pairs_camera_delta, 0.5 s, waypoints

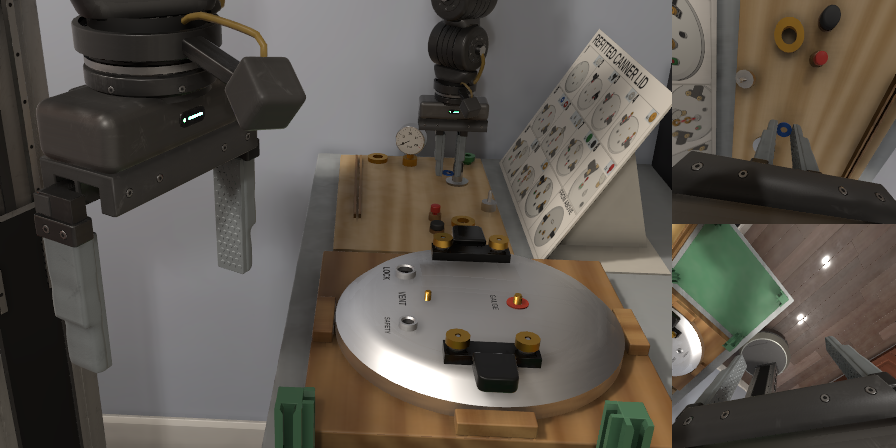R -93 38 455, -2 90 43, -50 36 -78, 110. L 190 -94 1381, -1 90 43, -100 -4 5, 20. Base. Camera 567, 2 -90 -43

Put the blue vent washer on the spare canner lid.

R: position x=+0 y=+1 z=+0 | L: position x=-30 y=+39 z=-179 rotation rx=+0.1 ry=-0.1 rz=+0.1 grip=-10 | base forward=+0 left=+0 turn_left=+0.0
